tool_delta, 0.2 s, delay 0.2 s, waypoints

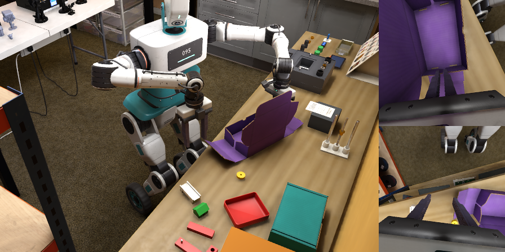R 47 952 1038, 6 100 -7, 82 -1 57, 70. L 404 997 1235, 3 100 -7, -56 8 82, 12. Base. Camera 1064, 2 65 76, 100 -2 0

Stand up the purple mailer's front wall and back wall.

R499496501501500500500 L499501510498500500501 B500500500
